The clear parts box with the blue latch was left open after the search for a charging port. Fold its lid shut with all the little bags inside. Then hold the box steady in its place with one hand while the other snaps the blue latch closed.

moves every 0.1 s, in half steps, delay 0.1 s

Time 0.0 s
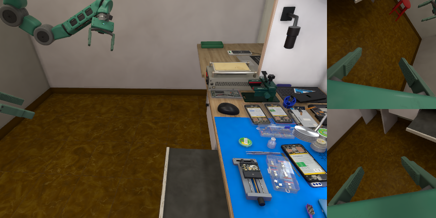C534 R384589389549571551571502429104e303560436 L415576514496572430412465469104e330565548

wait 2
B501500500
B505499500
B511497499
B519494498
B527492497
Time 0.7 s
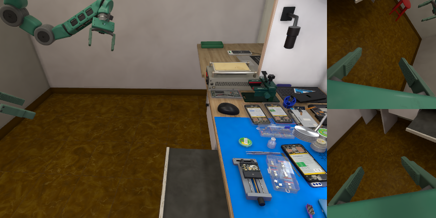C534 R384589389549571551571502429104e305560435 L416577514496572430412465469104e332565547

B535489497
B541488496
B548486496
B554484495
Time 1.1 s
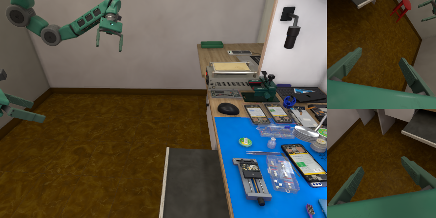C534 R395589384550571551570502429104e317560430 L427577508495572430411465470104e345565542

B558482495
B562481494
B565481494
B568480494
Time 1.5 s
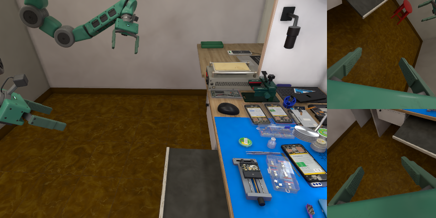C534 R418588372551571550569502427104e339560421 L452576496494572430411465472104e368565532

B571479494
B573478494
B574478493
B574478493
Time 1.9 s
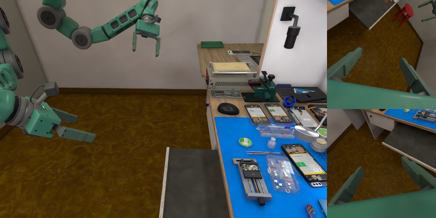C534 R440589361551571549568502426104e366560409 L476576485493572430410465473104e397565520

B573478493
B570479494
B567480494
B563481494
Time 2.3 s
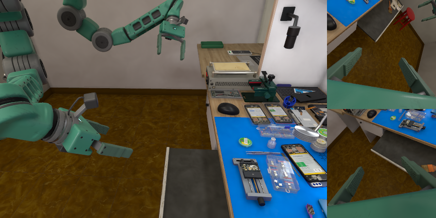C534 R470588345552571548566502425104e393560397 L509576468491572431410465475104e426565506

B558482495
B555484495
B549486496
B543488496
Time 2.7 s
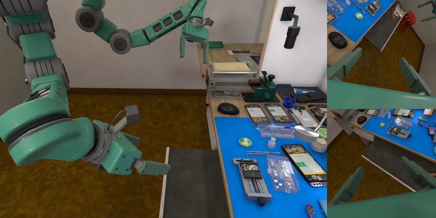C534 R492588332553571547565502424104e415560386 L532576455490572431409465476104e450565495

B536489497
B529491497
B521493498
B514496499
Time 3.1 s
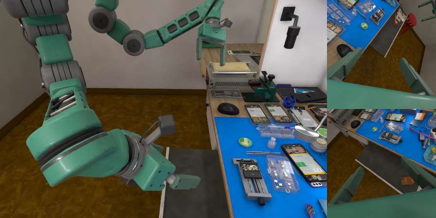C534 R505588325553571546564502423104e429560379 L547576447490572431409465477104e465565488

hold
hold
hold
hold
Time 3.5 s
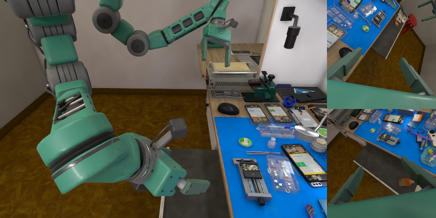C534 R508588323553571546564502423104e432560377 L550576445490572431409465477104e468565486

hold
R504500504496494496460 L502500500500500500484
R507502507489488493460 L502502500502498500500
R515504513481478488460 L506504499
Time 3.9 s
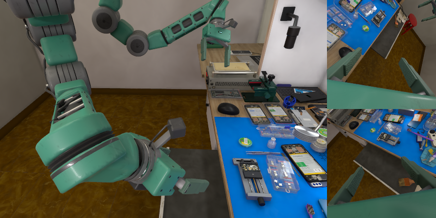C534 R508588323553571546565501424104e432560377 L550576445490572431409465477104e468565486

R522506518472470483500 L510504499502496502500
R528504523464460478460 L514506499504494502500
R531506529459454474460 L514508499506494501500
R533506531455450472460 L516510498506492501500
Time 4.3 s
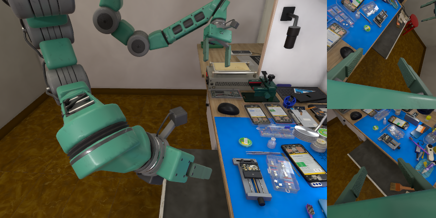C534 R512589327553573544578480440080e431563378 L552577445491573432410465474093e469565486

R533508529455450472500 L520510498506490501500
R533506529455450470500 L524512500508490501500
R533506529457450472500 L528512499508488501500
R535506531457448472500 L530516499510486501500
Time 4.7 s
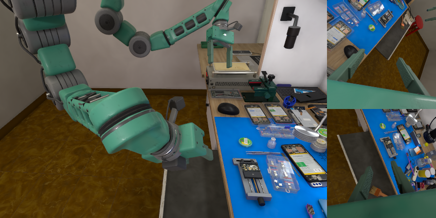C534 R519591333553576539585451480044e428567379 L556580445494576435412465467088e472566486

R535506529457448474500 L532516499510486501500
R533506529455448474500 L534518497512486501500
R533506529455448476500 L536518498512484501500
R533506529456446478500 L536518498512482501500
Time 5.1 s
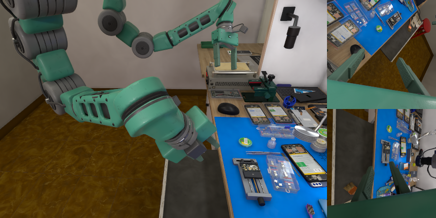C534 R526592339553577535573437528040e426570379 L562583444499581441416467456088e475567485

R535506529456446480500 L538520498512482501500
R535506529454446481500 L538518498510482501500
R535506531454446479500 L538518498510482501500
R533506531456446478500 L536518498510482499500
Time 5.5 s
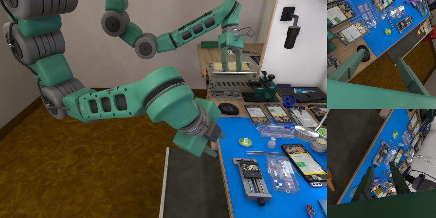C534 R533593345552580530546444569040e426573377 L570587444505585448423470444088e479568484

R533506529456446480500 L536520498512482499500
R533506527456446482500 L536518498510482499500
R535506529454444482500 L538518498510482499500
R535506531456444484500 L536518498510482499500
